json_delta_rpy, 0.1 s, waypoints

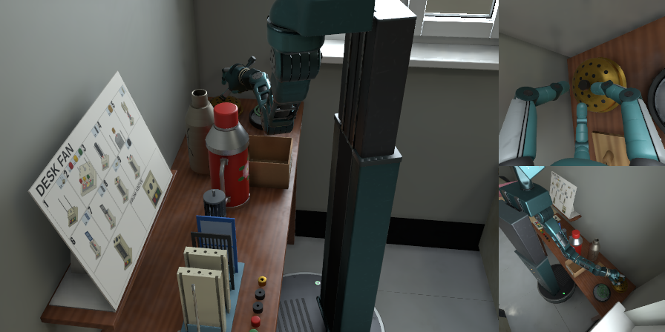R 178 -647 112, 30 -64 -71, -32 64 -70, 38, tips 0 -31 152, 22 13 151, -22 12 151. Base. Camera 353 1135 1094, -11 -79 -60, -99 16 -3

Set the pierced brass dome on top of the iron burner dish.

{"arm": {"position": {"x": 2.1, "y": -2.4, "z": -2.7}, "rotation": {"roll": 0.1, "pitch": 0.4, "yaw": 0.1}, "grip": 0.28, "thumb": {"thumb_x": 0.0, "thumb_y": 1.8, "thumb_z": 0.5}, "index": {"index_x": 3.6, "index_y": 1.6, "index_z": 1.3}, "middle": {"middle_x": -3.3, "middle_y": 1.5, "middle_z": 1.3}}, "base": {"forward": 0.5, "left": 0.0, "turn_left": 0.0}}
